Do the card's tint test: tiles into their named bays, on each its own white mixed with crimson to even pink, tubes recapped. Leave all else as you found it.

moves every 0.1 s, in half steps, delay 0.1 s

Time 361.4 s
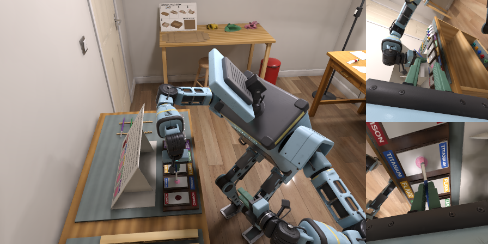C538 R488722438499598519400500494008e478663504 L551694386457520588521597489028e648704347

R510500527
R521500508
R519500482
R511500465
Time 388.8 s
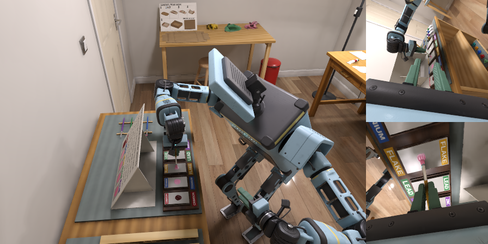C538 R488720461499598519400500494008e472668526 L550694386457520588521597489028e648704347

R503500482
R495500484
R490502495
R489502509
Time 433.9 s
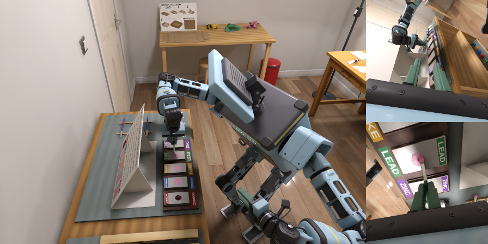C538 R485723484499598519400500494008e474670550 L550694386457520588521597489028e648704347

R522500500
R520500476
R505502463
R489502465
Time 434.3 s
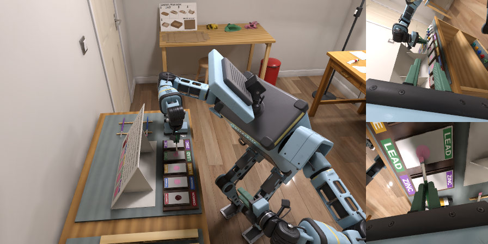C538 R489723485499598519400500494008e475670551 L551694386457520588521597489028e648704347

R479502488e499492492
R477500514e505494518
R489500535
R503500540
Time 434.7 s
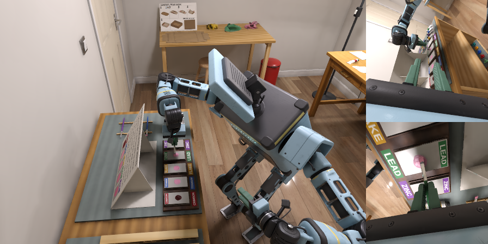C538 R485723483499598519400500494008e474669549 L550694386457520588521597488028e648704347

R518500523
R524500498
R516500473
R503500458
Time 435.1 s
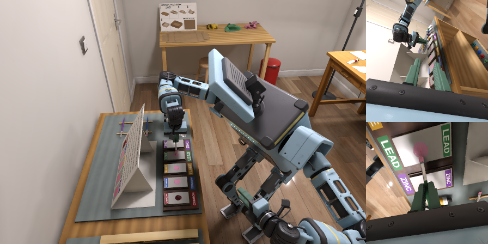C538 R488723487499598519400500494008e475670553 L551694386457520588521597489028e648704347

R487502469
R477502492
R480500522
R489500541
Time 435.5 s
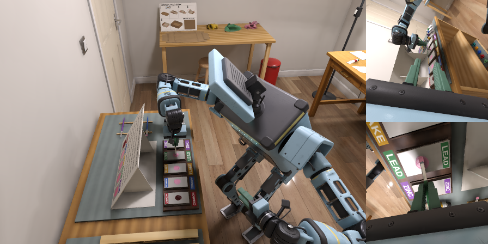C538 R486723481499598519400500494008e474670547 L550694386457520588521597489028e648704347

R507500538
R522500520
R523500490
R515500467e491490465
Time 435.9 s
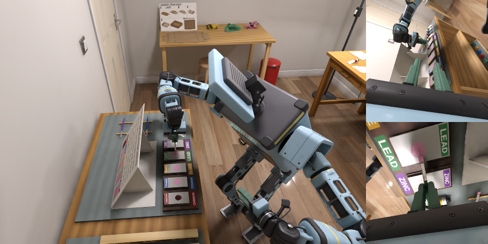C538 R487723488499598519400500494008e475671554 L550694386457520588521597488028e648704347

R499500460e491490461
R484500469e494496474
R478502498e500500504
R480500526
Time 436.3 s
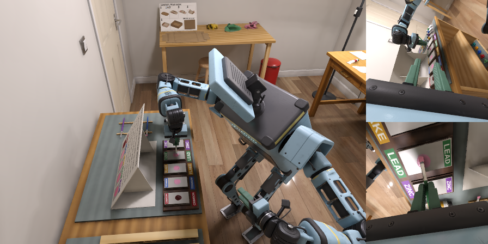C538 R486723481499598519400500494008e474670548 L550694386457520588522597489028e648704347

R493500541
R509500539
R521500514
R523500488
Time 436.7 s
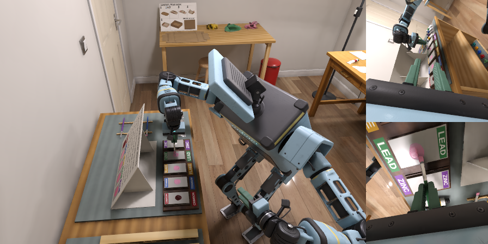C538 R486723488499598519400500494008e476671554 L550694386457520588521597488028e648704347

R515500485
R506500494
hold
hold
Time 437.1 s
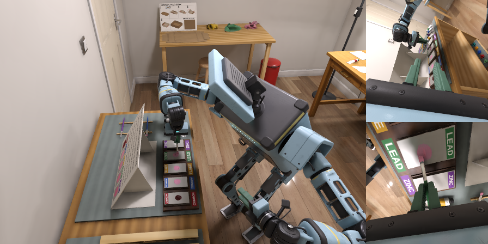C538 R489723486499598519400500494008e475670552 L550694386457520588521597489028e648704347

R496502478
R491502461
R482500473
R476500502
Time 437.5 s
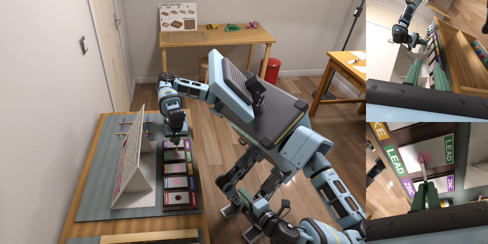C538 R488723481499598519400500494008e474670547 L550694386457520588521597489028e648704347

R484500531
R497500544
R513500533
R521500510
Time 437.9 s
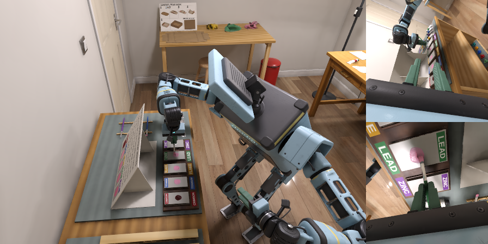C538 R485723487499598519400500494008e475671553 L550694386457520588521597489028e648704347

R518500478e494490476
R511500457e490484453
R495502462
R482502479
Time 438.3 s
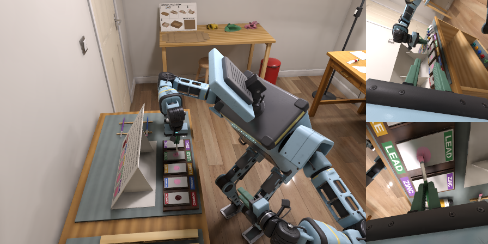C538 R488723484499598519400500494008e474669549 L551694386457520588521597488028e648703347

R479500512
R485500535
R499500542
R513500531
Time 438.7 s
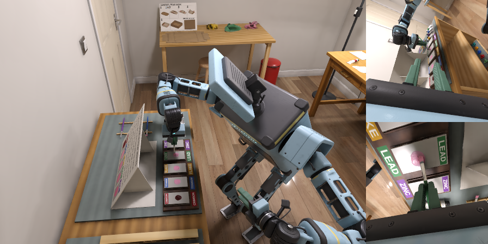C538 R485724485499598519400500494008e475670551 L550694386457520588521597489028e648703347

R520500502
R518500472
R505500457
R491500463
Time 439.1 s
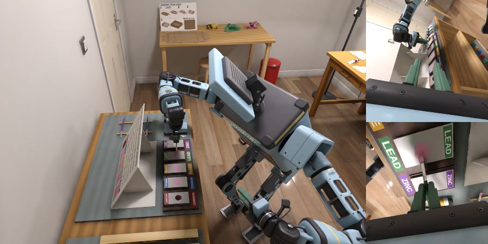C538 R488724486499598519400500494008e475670551 L551694386457520588521597488028e648703347

R485500489
R483502517
R491502537
R501500542
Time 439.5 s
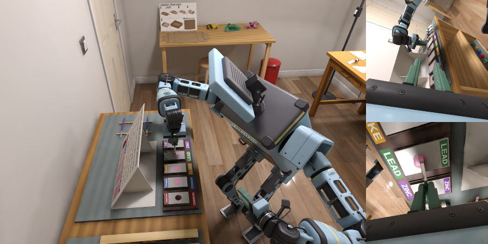C538 R486724483499598519400500494008e474671549 L550694386457520588521597489028e648703347

R512500523e508494523
R516500497
R512500471
R502500456
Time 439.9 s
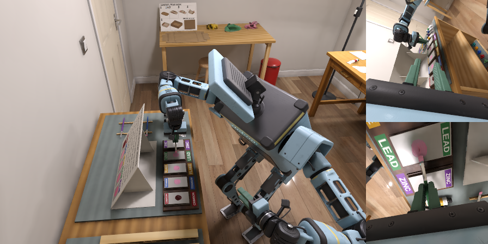C538 R487724488499598519400500494008e475670554 L551694386457520588522597489028e648704347

R493500468
R487500493
R488500523
R493500541
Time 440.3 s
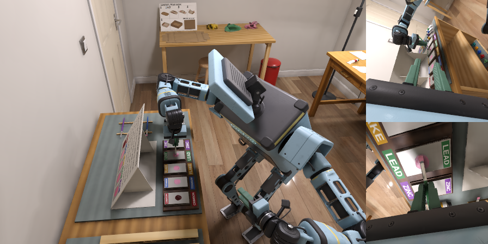C538 R486724482499598519400500494008e474670548 L550694386457520588521597489028e648704347

R503500536
R510500519
R509500489
R507502465
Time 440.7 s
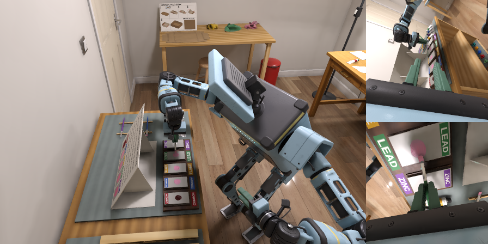C538 R487724489499598519400500494008e476671555 L550694386457520588521597489028e648704347

R501502462
R496500472
R492500501
R492500527e508496527
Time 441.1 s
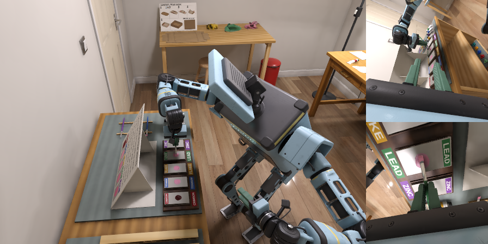C538 R487724482499598519400500494008e474671547 L550694386457520588522597489028e648704347

R497500538
R503500536
R505500512
R505500488
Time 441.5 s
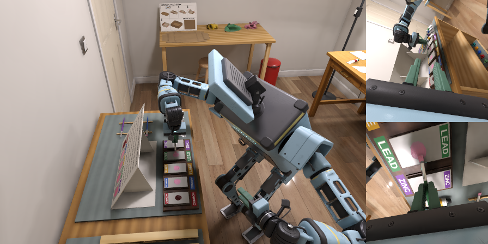C538 R486724489499598519400500494008e476671555 L550694386457520588521597489028e648704347

R503492482
R495482490
R470476496
R448478500
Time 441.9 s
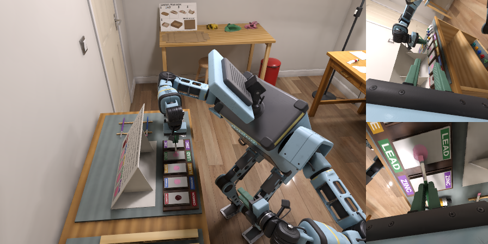C538 R486721486499598519400500494008e475670552 L551694386457520588521597489028e648704347

R462488501
hold
hold
R500500500
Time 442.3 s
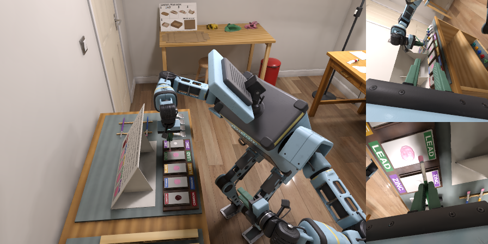C538 R479719486499598519400500494008e475670553 L550694386457520588521597489028e648704347

R498498500
R496486506498500500500
R495476518492500501500
R488474549478500500500
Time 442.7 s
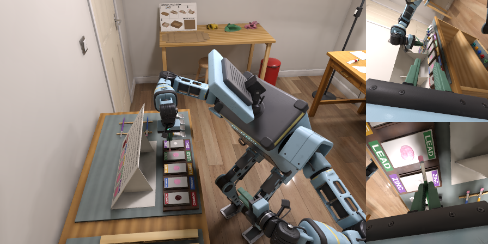C538 R479718487499598519400500494008e476669554 L550694386457520588521597489028e648704347

R480480580466500497500e559522636
R476488598460500497500
R472492603458500497500
R458494598454500496500
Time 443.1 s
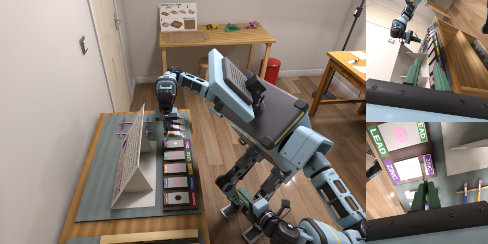C538 R475713502500600496400500494008e487674579 L550694386457520588521597488028e648703347

R441494591454500496500
R418496579460500497500
R403498564472500498500
R390502551484500499500
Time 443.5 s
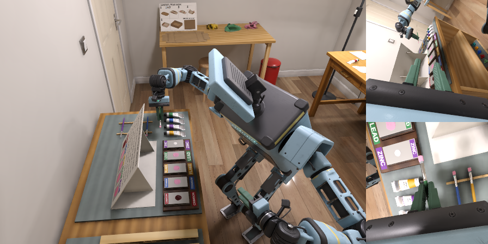C538 R463712522503593463400500494008e508683599 L551694386457520588521597489028e648704347

R387508541
R387524521
R390542503
R397558490e435490441
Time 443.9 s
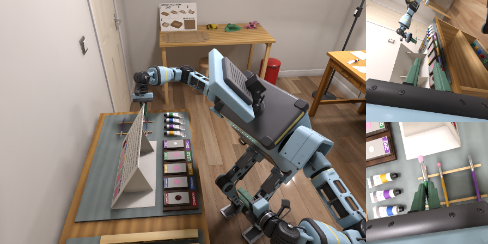C538 R438714531503589455400500494008e501682595 L551694386457520588521597488028e648704347

R407566485e437494437
R437566485e456500451
R467564491
R490554495
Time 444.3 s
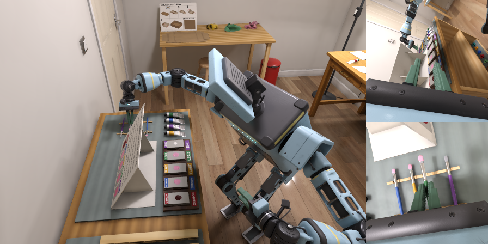C538 R419728529503590456400500494008e490681583 L550694386457520588522597489028e648704347

R498544498500500500500
R500528498
R500518498
hold
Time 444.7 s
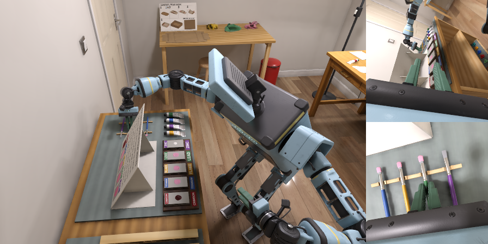C538 R418737529503590456400500494008e488683581 L550694386457520588521597488028e648704347

hold
hold
hold
R500500500500500500518
hold
